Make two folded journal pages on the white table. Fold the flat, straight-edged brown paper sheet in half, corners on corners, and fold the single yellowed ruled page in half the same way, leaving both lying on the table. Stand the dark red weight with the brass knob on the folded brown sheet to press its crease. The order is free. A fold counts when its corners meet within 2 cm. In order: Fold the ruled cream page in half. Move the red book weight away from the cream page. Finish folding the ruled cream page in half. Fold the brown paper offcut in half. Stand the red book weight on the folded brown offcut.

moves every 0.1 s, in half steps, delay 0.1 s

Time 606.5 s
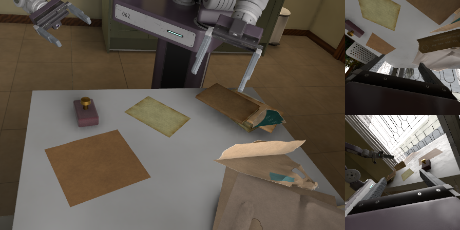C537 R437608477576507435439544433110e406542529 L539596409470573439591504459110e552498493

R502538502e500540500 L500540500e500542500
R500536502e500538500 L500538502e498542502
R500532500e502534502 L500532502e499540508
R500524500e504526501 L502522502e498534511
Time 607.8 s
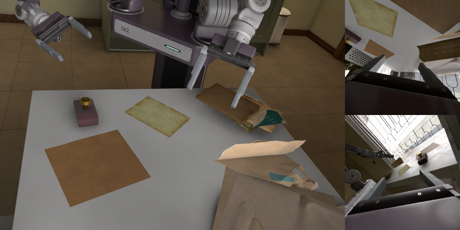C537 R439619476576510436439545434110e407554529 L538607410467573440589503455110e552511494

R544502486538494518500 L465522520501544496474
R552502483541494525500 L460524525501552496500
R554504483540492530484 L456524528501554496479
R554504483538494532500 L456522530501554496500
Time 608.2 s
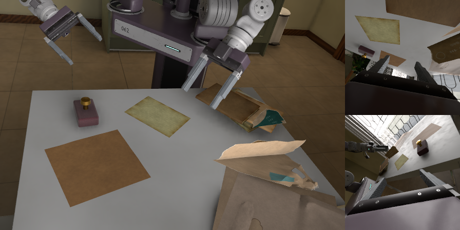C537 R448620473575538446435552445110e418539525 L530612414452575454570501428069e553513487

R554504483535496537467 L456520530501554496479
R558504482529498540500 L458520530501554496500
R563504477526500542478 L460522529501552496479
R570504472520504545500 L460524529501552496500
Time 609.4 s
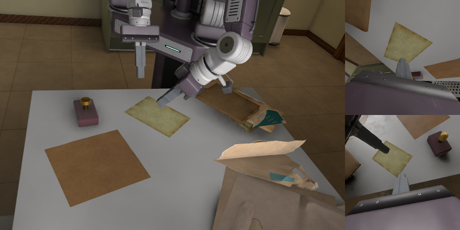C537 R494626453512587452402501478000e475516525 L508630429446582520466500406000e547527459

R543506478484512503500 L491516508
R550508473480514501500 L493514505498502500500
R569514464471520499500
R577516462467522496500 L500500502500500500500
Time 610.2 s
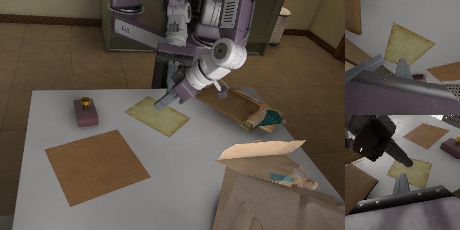C537 R516631442499567426400499501000e498528516 L507634430447582521463500407000e546530457

hold
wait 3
L498498502
R499498504
hold
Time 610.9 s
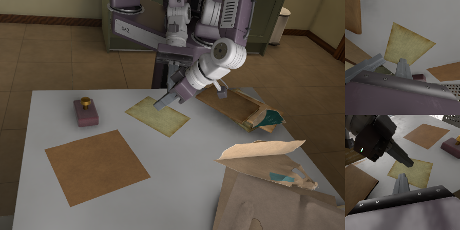C537 R516631442500567426400500500000e498529515 L506634430447582521463500407000e546530457

hold
hold
L499498504
L497502507
L495506507
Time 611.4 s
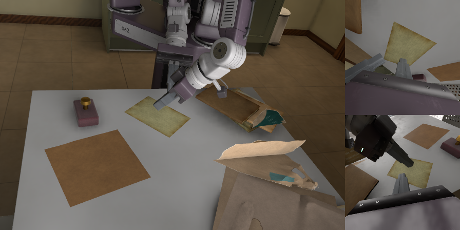C537 R516631442500567426400500500000e498529515 L506634431447582521463500407000e546530457

L494508503
L496510501
L498510502
L500510502
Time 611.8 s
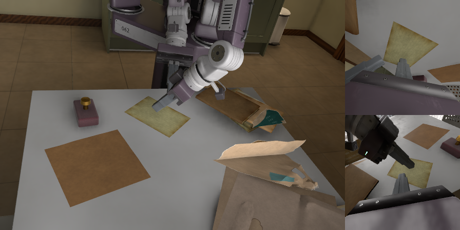C537 R516631442500567426400500500000e498529515 L506636431447582521463500407000e545530456

L500510502
L500510502
L500510502
L498510502
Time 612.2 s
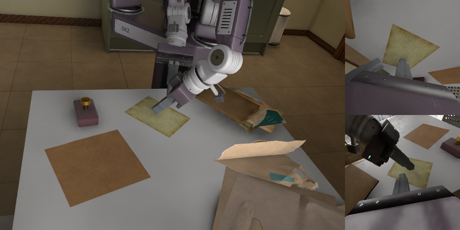C537 R516631442500567426400500500000e498529515 L506639431447582521463500407000e545532455

L498510500
L498510502
L498498502
hold
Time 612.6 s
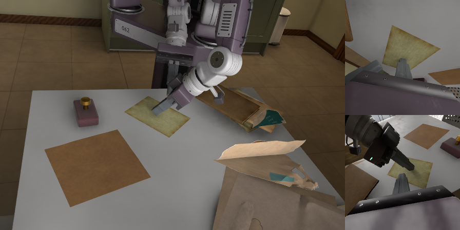C537 R516631442500567426400500500000e498529515 L506640431446582521463500407000e545533454

hold
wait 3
L500502500
L498504498
L489504494498494500500
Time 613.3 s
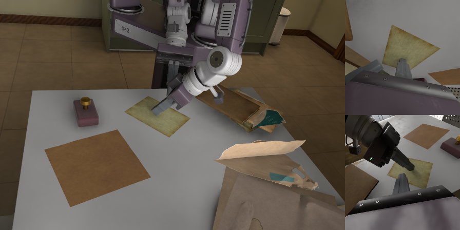C537 R516631442500567426400500500000e498529515 L506640431447582521463500407000e545533454

L478504490498486500500
L467504485500480500500
L458504481500476500500
L454504480500472498500
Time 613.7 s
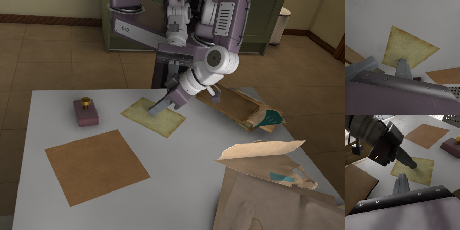C537 R516631442500567426400500500000e498529515 L502640429445582517471500404000e544532454

L454504480500472498500
L460504482500478500500
L472504489500484500500
L485504495498490500500
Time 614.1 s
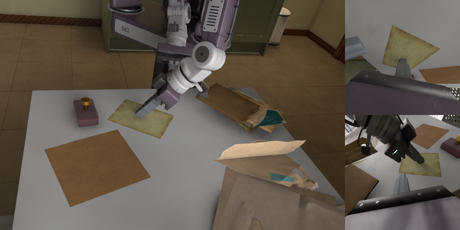C537 R516631442500567426400500500000e498529515 L493640425443582507489500401000e539532456

hold
hold
L498498500
L498492500
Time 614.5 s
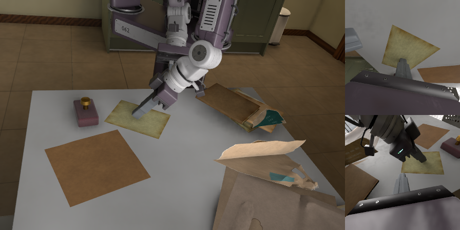C537 R516631442500567426400500500000e498529515 L492640424443582504493500400000e538531456

L498486500
L500478502500502500500
L501476504498510498500
L497476505493518495510
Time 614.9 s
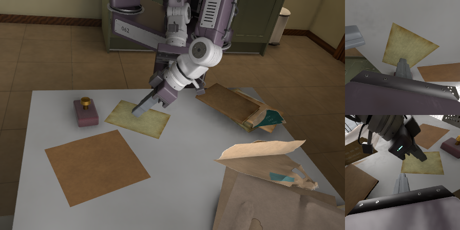C537 R516631442500567426400500500000e498529515 L491637424443582504492500400000e539530458

R497502492 L495478505488534492500
R495504485 L495480507486546488527
R494508475 L495482507483552487500
R494510466 L493480505483552487517
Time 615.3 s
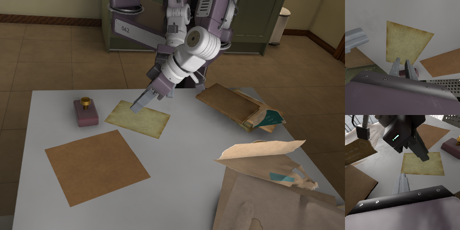C537 R516632440500567426400500500000e498530514 L491633425449586510470493405027e537528460

R494512465 L493480505483552487500
R494510466 L493482505483554487516
R492510467 L493484505483554487500
R493510469 L493484505483552487517
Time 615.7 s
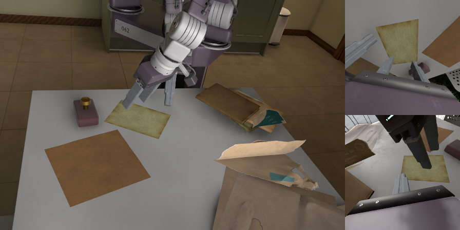C537 R515634432500567426400500500000e498533509 L490629425464592517435488425060e532528462

R497510480 L493484505483552487500
R499512494498498500500 L492486503483552487517
R498512502 L492488503484552489500
R499512504 L492490503484552489516
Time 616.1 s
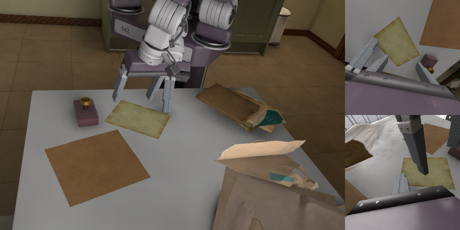C537 R514637428500567426400500500000e497537506 L488626426480597516410488458094e527528464

R500510502 L494492503482552487500
R500506502 L492494501482552487500
L494496501483552487500
L494500499483550487500
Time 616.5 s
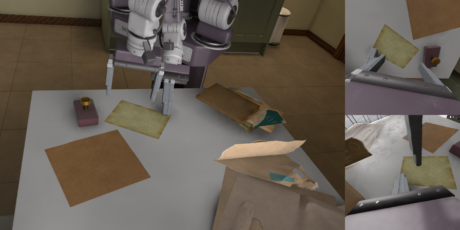C537 R514639428500566425400500500000e498538505 L487624426494599509400494497110e523528467

R499506504502500500500 L494506499486538490500
L494508501493526493500
L496506501497512496500
hold
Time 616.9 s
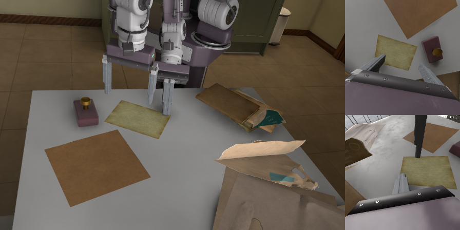C537 R514639428500566425400500500000e498538505 L486626426503600500403503526110e519528469

L500500502498500500500
hold
L500498502500500500500
hold
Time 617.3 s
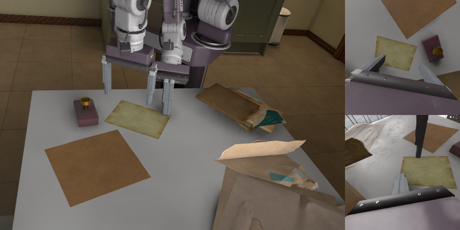C537 R514639428500566425400500500000e498538505 L486626426503600499404504528110e519528470

hold
L503520504500502500500
L505540505
L505550505500502500500
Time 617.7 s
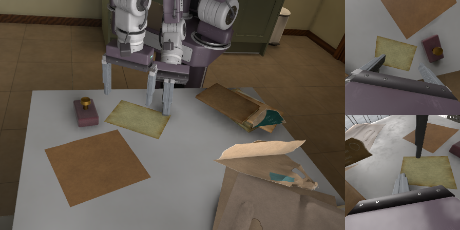C537 R514639428500566425400500500000e498538505 L486628426503600499404504528110e519528469

L503548504500504500500
L503540504
L500530502
L500520502
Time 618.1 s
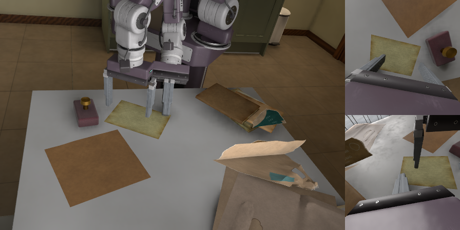C537 R514639428500566425400500500000e498538505 L487638427504600499405504530110e517532466

L500514502
hold
hold
L506502499
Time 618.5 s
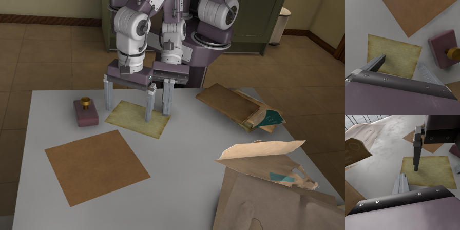C537 R514639428500566425400500500000e498538505 L487641427503600499405503530110e516533465

L513502496
L519502495
R500506502 L521502494
L519502495
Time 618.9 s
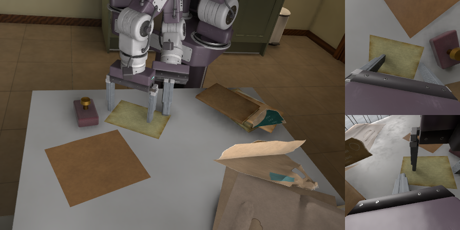C537 R514639428500566425400500500000e498538505 L488641426502600499405502530110e517533465

L513500496
L510488496
L508472499500498500500
L506460499
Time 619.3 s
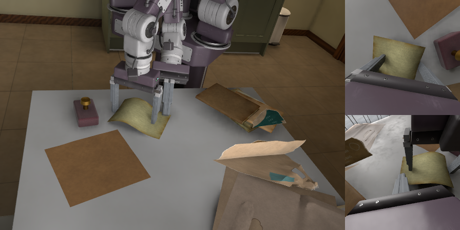C537 R514639428500566425400500500000e498538505 L491640425503600499405503530110e519532465

L506458499
L510458498500500502500
L514460498
L515466495
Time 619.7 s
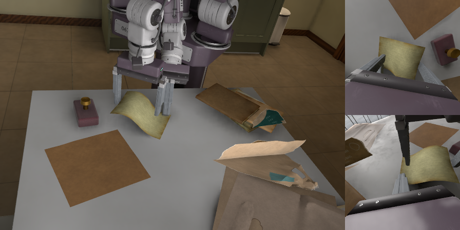C537 R514639428500566425400500500000e498538505 L493632425501600499404501530110e522528468

L517472495500500500480
L511476496
L502480502500500502460
L492484503500500502469
